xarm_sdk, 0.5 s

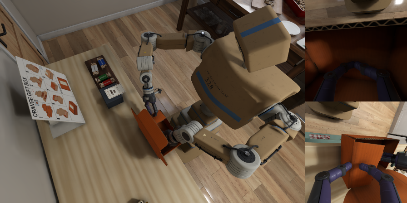R 427 -112 945, 12 57 -82, -14 82 55, 15, tips 0 -18 143, 0 14 141. L 444 37 875, 22 -24 -95, 0 97 -24, 0, tips 0 3 141, 0 -8 144. Base. Camera 649 171 1781, -28 -38 -88, -86 51 6
right.set_servo_cartesian([427.2, -112.5, 945.2, 145.9, 10.2, -176.9])
right.set_gripper_position(102)
right.move_thumb(0.0, -17.8, 142.6)
right.move_index(0.0, 13.9, 141.5)
left.set_servo_cartesian([443.6, 37.3, 874.5, -165.6, 12.2, -177.1])
left.set_gripper_position(0)
left.move_thumb(0.0, 2.9, 140.7)
left.move_index(0.0, -7.5, 143.8)
base.move(0.0, 0.0, 0.0)

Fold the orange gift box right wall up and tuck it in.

right.set_servo_cartesian([424.5, -110.1, 927.4, 167.8, 10.0, -176.8])
right.set_gripper_position(284)
right.move_thumb(0.0, -25.7, 145.5)
right.move_index(0.0, 33.1, 148.8)
left.set_servo_cartesian([442.2, 39.1, 862.1, -166.2, 11.8, -177.3])
left.move_thumb(0.0, -2.8, 138.9)
left.move_index(0.0, 13.7, 134.3)
base.move(0.1, 0.0, 0.0)
